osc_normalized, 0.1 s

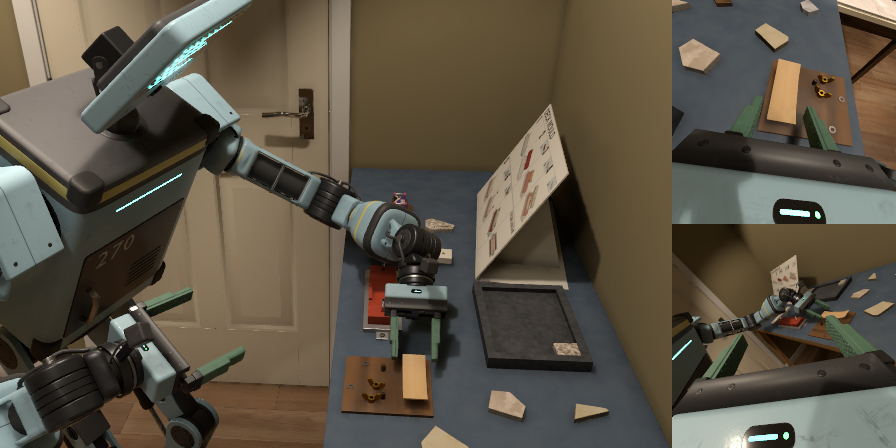R 455 -222 1088, 27 96 -7, 90 -28 -34, 110. L 642 92 886, 32 -76 -56, -92 -39 0, 58. Base. Camera 965 -818 1662, -41 78 -48, 88 47 0

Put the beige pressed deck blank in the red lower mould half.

[0.000, 0.000, 0.000, 0.000, 0.000, 0.000, -1.00, 0.000, 0.000, 0.000, 0.000, 0.000, 0.000, -0.05, 0.000, 0.000, 0.000]
